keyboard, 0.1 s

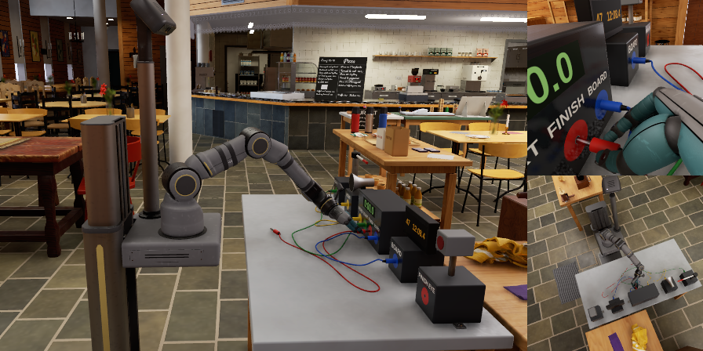R 339 539 1478, 76 64 5, 6 0 -100, 3, tips 11 28 104, 13 49 105, 6 38 53. Base. Camera 588, 0 23 97, 100 -2 0

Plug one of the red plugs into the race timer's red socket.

> x3 thumb 2 2 -1 index 1 -2 -1
